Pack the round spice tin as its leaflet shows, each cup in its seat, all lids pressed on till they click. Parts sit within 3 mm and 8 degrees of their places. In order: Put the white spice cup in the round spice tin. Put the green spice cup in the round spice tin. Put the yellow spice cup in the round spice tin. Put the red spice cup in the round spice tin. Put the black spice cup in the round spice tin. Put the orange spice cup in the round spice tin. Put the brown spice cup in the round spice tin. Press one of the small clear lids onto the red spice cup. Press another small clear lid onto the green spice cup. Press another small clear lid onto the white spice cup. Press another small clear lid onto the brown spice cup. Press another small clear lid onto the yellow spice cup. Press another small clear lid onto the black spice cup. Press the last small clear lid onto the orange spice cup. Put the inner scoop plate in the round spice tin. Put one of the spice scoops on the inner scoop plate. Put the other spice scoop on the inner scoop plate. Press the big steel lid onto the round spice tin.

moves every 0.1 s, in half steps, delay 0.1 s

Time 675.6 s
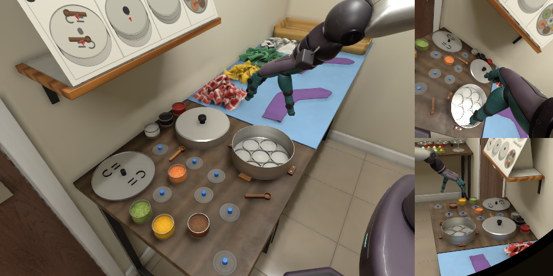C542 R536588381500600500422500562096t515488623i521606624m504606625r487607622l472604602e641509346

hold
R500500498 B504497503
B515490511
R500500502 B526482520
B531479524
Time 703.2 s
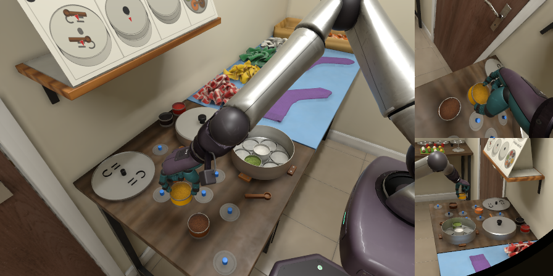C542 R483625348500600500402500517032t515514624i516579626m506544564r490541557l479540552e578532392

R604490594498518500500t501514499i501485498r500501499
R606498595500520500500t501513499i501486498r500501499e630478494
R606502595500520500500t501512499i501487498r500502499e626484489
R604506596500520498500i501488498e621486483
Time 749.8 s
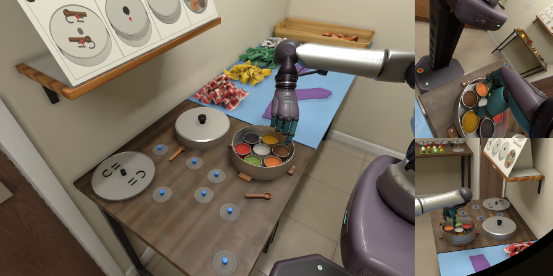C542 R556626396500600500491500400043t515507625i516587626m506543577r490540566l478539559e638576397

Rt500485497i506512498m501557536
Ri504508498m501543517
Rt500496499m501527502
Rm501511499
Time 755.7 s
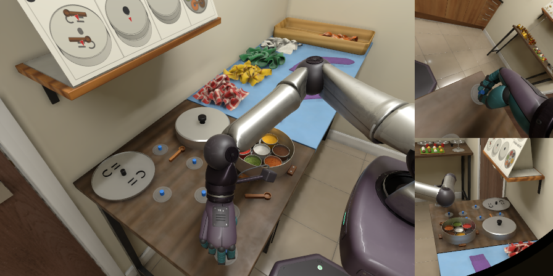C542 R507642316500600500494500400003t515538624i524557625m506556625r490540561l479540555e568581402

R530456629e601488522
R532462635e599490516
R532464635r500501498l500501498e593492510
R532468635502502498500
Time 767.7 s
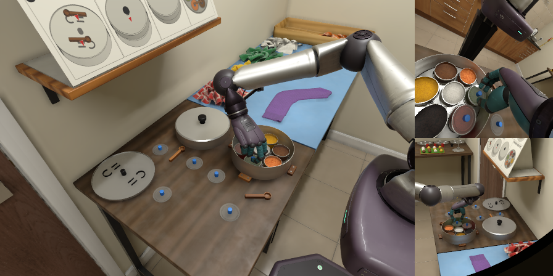C542 R531635385504600499554497416024t515528624i525567625m506566625r490540559l478541554e596564406

R482440461500510500500i499498500r500500503l501498505e488442491
R469468433500518500500t500501500m500499500r500500502e482472495
R456504408500524502500r500500502e474500499
R449526392502528504500r500500502l500500502e466518501
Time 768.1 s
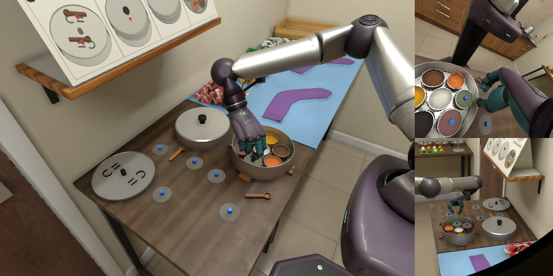C542 R527628378504600499549498413022t515528625i524565625m506566625r490540563l479539558e594557405

R445542382502530504500r500500502
R445546380500532504500r500500502
R447546386500530504500r500500502
R451542396500528504500
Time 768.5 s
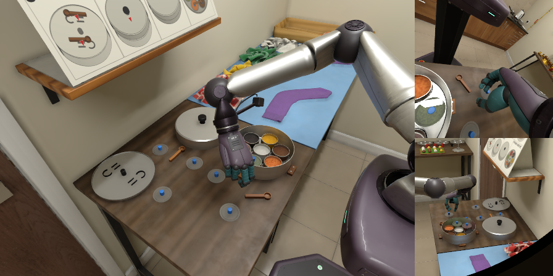C542 R516636356502600500530500405022t515528625i524565625m506565625r490540565l478539560e584561405

R462532420500522504500
R473522443500516504500e472520497
R487512471e490514500
hold
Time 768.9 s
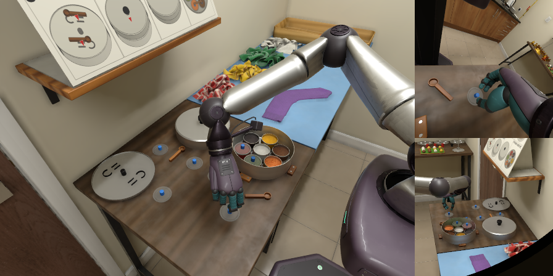C542 R511640345501600501521500402022t515528625i524565625m506565625r490540566l478539560e579562404

hold
hold
R502514498
R502528498
R500540498
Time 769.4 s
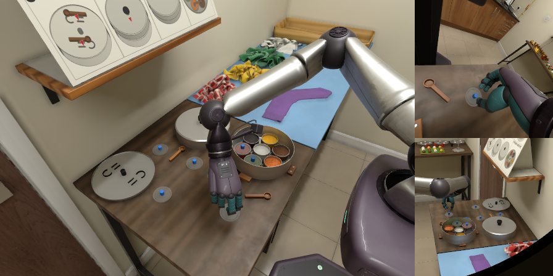C542 R511642344500600500520500402022t515528625i524565625m506565625r490540566l478539560e578564404

R500542500t500506500i500496500m500495500
R502534500
R502524500t500506500i500496500m500495500
Rt500505500i500496500m500495500
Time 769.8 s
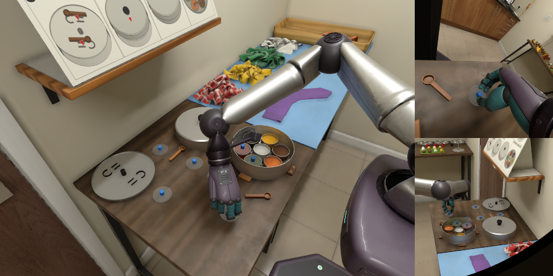C542 R511648344500600500520500402013t515533625i524562625m506561625r490540566l478539560e577567404

Rt500505500i500496500m500495500
R502500498t500505500i500496500m500495500
Rt500500499i500496500m500500499
Rt500506498i499499500m500498499
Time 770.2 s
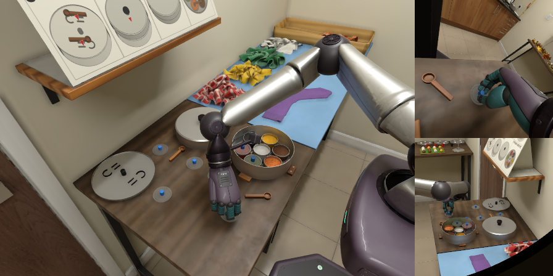C542 R511649344500600500520500402006t515536625i524558625m506557626r490540566l478539560e577568404

Rt501513495i499497498m500495497r500500498l501500498
R502490500t502517494i498495498m500492497r500500497l501500497
R502474500t502513496i499495498m500494497r500500497
R506448506r500500497l501500497
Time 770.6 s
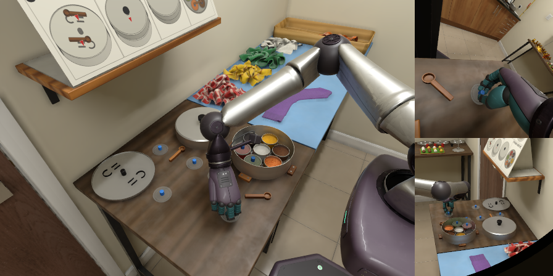C542 R511649344500600500520500402004t515538624i524558625m507557625r490540564l479539558e577567404

R513422519500502500500t501511497i499494498m499493497r500500497e534462503
R526412543500504500500r500500497l500500498e554458504
R541420572500506500500t501511496r500500497l500500498e582462506
R554440594498508500500t501513495i498494498l500500498e592470504
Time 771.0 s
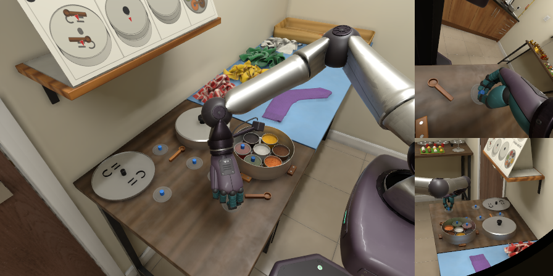C542 R513636348500600500518500402004t515538624i524558625m506557625r490540560l479539555e585560405

R563460609498510498500t501515494i498493497m500493496r500501497l500501498e598480502
R567478615500512498500t501516494i498492497m500492496l500501498e594488498
R567488617500512498500e590498496
R567496617500512498500r499501499l500501499
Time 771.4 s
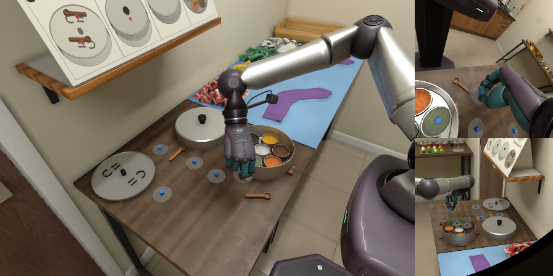C542 R523630367500600500512500401004t515539624i523558625m506557625r491541557l479540552e603557405

R567500617500510498500l500501499
R565502613502510498500
R561506605502510500500r500502499l500501499e552508492
R550510584502508500500
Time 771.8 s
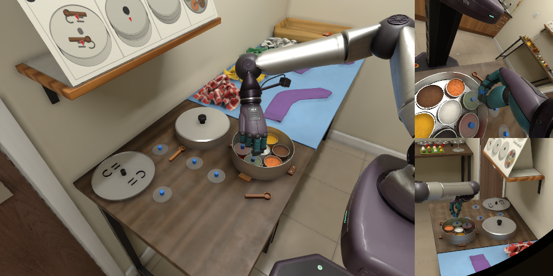C542 R534630388501600499506499400004t515539624i523558625m506557625r490541557l478541551e614557404

R535516559
R519516531500502498500
R509510514
hold
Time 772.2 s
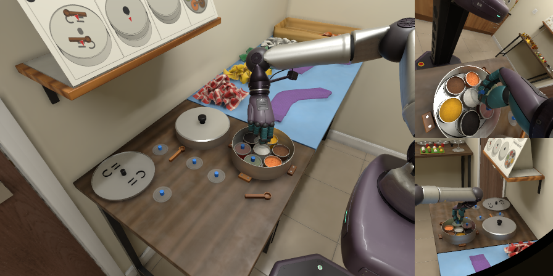C542 R540632398501600499503499400004t515539624i523558625m506557625r490543556l478542551e617560403

R502500498502500500500
hold
hold
R502512500496500500500
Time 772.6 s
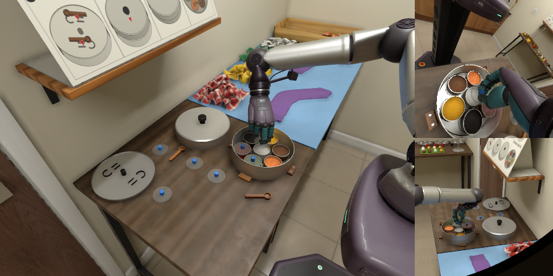C542 R540633398501600500503500400004t515539624i523558625m506557625r490543556l478542551e617559403

R502526502494500500500
R502536502494500500500
R500536502496500500500
R500532498
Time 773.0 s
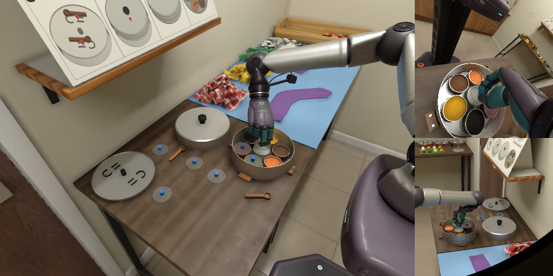C542 R540636399501600497503497400004t515539624i523558625m506557625r490543556l478542551e616562404

R502528498t500515494i499492497
R502524498
R502522498
R502520498
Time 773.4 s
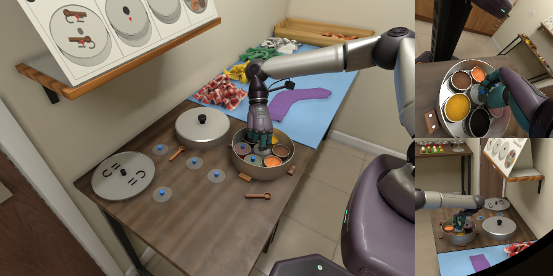C542 R540641399501600496503496400003t515539624i524558625m506557625r490543556l478542551e616565404

Rt502516494
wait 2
R502512500t501508498i499496499m500495499
R502504500t500499500i500499500m500499500
R502498500t500498500i500502500m500502500
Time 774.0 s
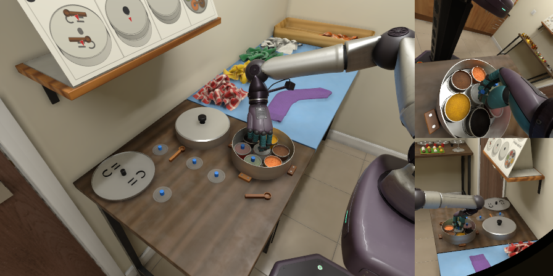C542 R540641399501600496503496400004t515539624i524559625m507557625r490543556l478542551e615565404

R502492498t500495500i500504500m500504500e504506500
R500480498t500491501i500507500m500508500r500499502l500499501e508496498
R496466494t500491501i499508500m500508500r500497503l501497503
R481452487500502500500i499502500m500504500r500498506l500499504
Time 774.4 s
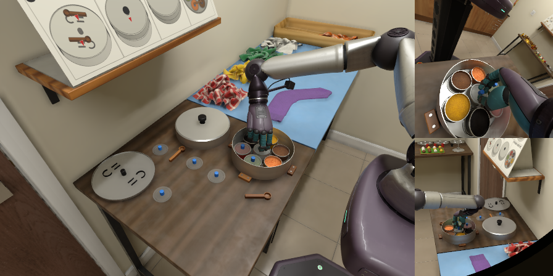C542 R540640399501600496503496400016t515532624i524565625m507563625r490542557l478541551e616564404

R463444476502504500500r500499504l500499503
R434452461i500498500l501499505
R414468448502506502500r500500502e440490509
R399488438502506502500l501500504e422504511
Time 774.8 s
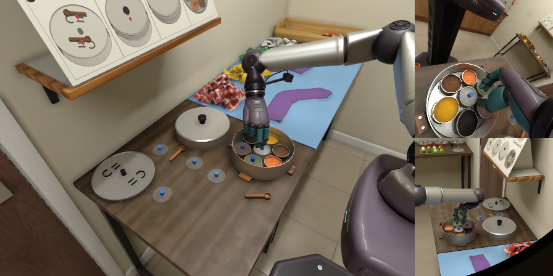C542 R533631394501600497501497400022t515528625i524565625m506566625r490540562l479539557e610560405

R395502435504508502500r500500502l500500502e418510510
R393512435504508500500r500500502
R395520439504508500500r500500502
R410532446r500500502
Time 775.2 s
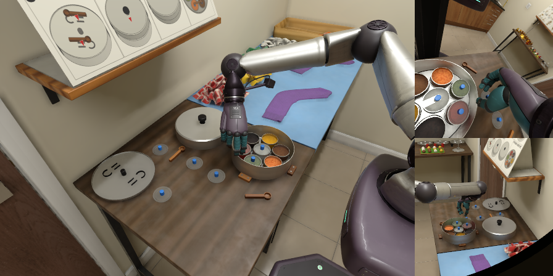C542 R517631385501600498497498400022t515528625i524565625m506566625r490540564l479539559e599561406

R428542455502504502500
R455542470
R477536483502502502500
R492520494
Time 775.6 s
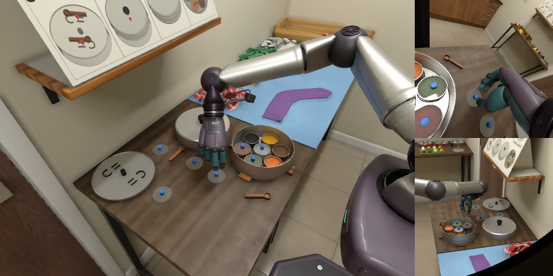C542 R503639377501600500494500400022t515528625i524565625m506566625r490540566l479539560e585564406

R498510498
hold
hold
hold
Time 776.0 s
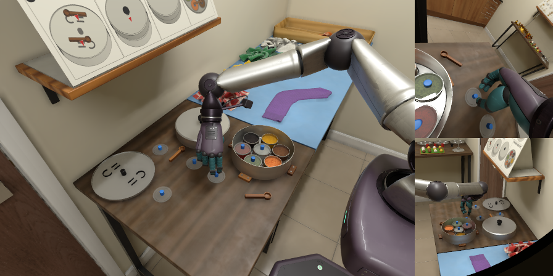C542 R502641376500600500494500400022t515528625i524565625m506566625r490540566l479539560e584565406

R502512498
R502528498
R500540500e494528500
R500540500t500506500i500495500m500495500e494530500
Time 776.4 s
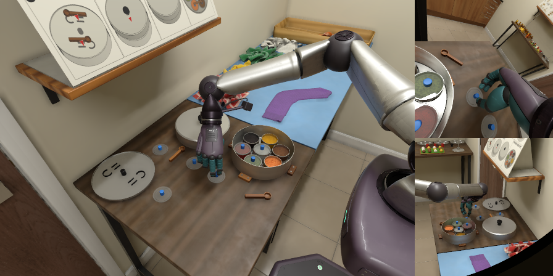C542 R502645376501600500494500400022t515528625i524565625m506566625r490540566l479539560e584567406

R500532500
R502522498t500506500i500495500m500495500
Rt500505500i500495500m500495500
R502506498t500505500i500495500m500495500
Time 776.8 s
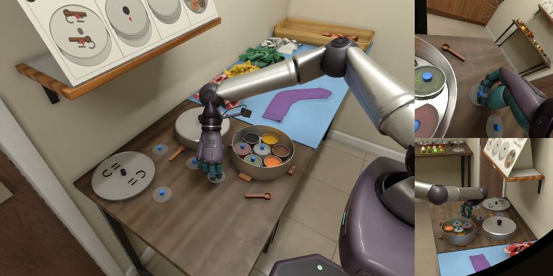C542 R502649377500600500494500400011t515534625i524560625m506560625r490540566l479539560e583570406

Rt500505500i500495500m500495500
Rt500500499i500499500m500494500
Rt500506498i499497499m500498499
Rt501513496i498494498m499496497r500500498l500501498
R502492500t501518494i498492497m499495496r500500497l501500497
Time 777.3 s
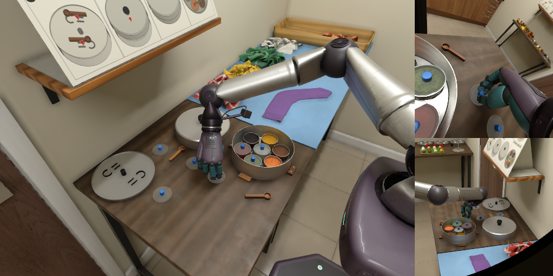C542 R502649376500600500494500400006t515536625i524557626m507556626r490540566l479539559e583571406

R502476500t501514495i499493497r500500497l501501497
R508448500r500500497l501501497
R518416503r500500497
R537400512r500500497l500500498e550450500
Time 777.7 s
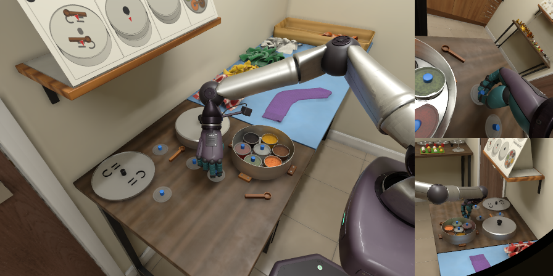C542 R502644377500600500494500400004t515538624i524557625m506556625r490540562l479540556e585566406

R561402521t502513496r500500497l500500498e572450499
R587424530500502500500t502514495i498492497m500494497l500500498
R608452537t502516494i498491497m500493497r500501497l500501498
R620480541t502517494l500501498
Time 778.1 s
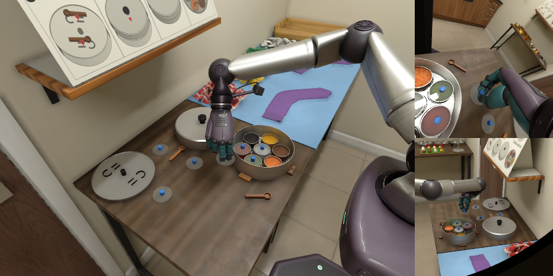C542 R511630380500600501494501400003t515538624i524557625m506556625r490540559l479540553e595559405

R624500543498502498500
R624512543m499492496r499501499l500501499e609498479
R624518543500502498500i497490496e605504475
R620518541
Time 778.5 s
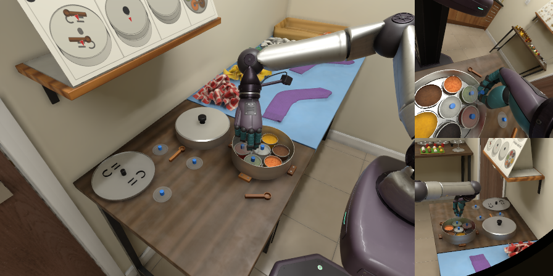C542 R532628388500600500492500400003t515538624i524557626m506556625r490541557l478541551e614556403

R610518537r500501499
R591514530500502498500
R565510521
R541504512
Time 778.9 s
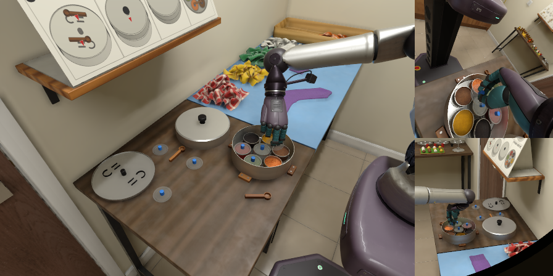C542 R552632395500600500491500400003t515538624i523557625m505556625r490542556l478542551e632556397

hold
hold
R502500498
hold
